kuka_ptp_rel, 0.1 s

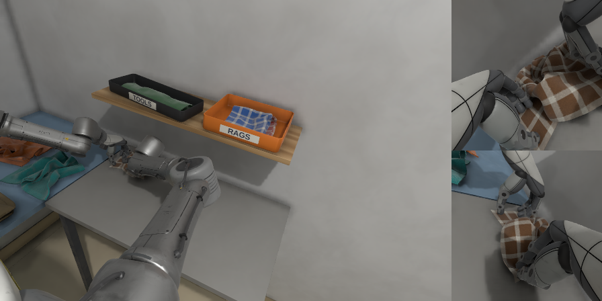R joints 85 9 -99 64 64 -31 47, 717 201 27, 1 4 -100, 69 72 3, 0, tips 17 44 134, 25 55 136, 6 56 137, -11 51 132. L joints 64 64 -90 90 45 -31 62, 746 346 18, 3 -1 -100, -99 15 -4, 42, tips 14 -22 134, 25 -80 135, 6 -80 135, -12 -81 131. Torso joints 700. Base. Camera 62 -352 752, 78 25 -57, 38 -91 13

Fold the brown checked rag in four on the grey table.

R: PTP_REL {A1 -0.16, A2 1.06, A3 0.11, A4 1.07, A5 -0.42, A6 -0.02, A7 0.09}
L: GRIP(42.8)
